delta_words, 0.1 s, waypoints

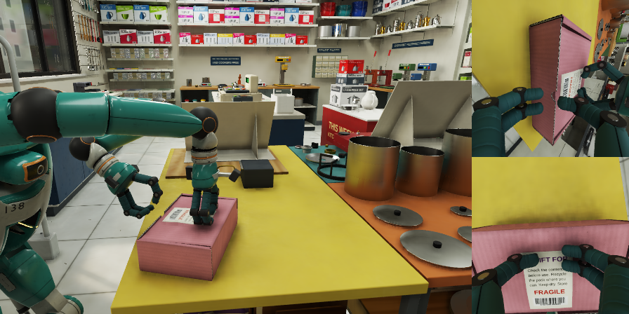R -66 357 669, 4 100 -1, -21 0 -98, 30, tips 0 -24 129, 12 23 131, -12 23 130. L -209 349 716, 75 64 -17, 63 -77 -15, 18, tips 0 18 129, 12 -17 131, -12 -17 130. Base. Camera 1254, 0 29 96, 100 0 0

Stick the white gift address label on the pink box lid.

R down 3 ccw 1 tipleft 1 open 2t500500501i500499500m500503502 L right 2 down 44 away 2 tipaway 1 tipleft 3 open 1t500499500i500499501m500499500 B500500500
